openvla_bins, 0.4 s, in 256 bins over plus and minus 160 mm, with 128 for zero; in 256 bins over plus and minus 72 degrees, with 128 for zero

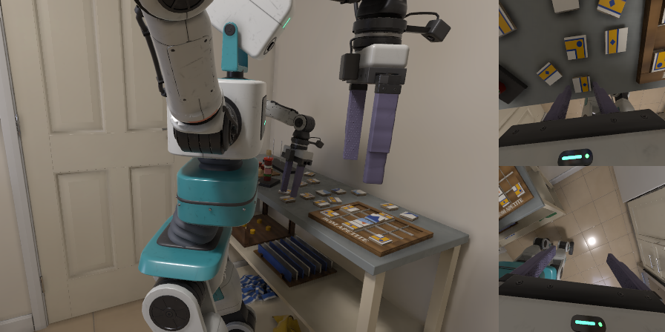R 173 -6 490, -4 96 26, -9 26 -96, 128. L 149 95 1189, -20 96 18, 46 25 -85, 54. Base. Camera 433, 4 -96 -26

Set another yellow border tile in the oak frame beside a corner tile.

128 128 128 128 128 128 255 127 139 130 128 128 128 107 128 128 128
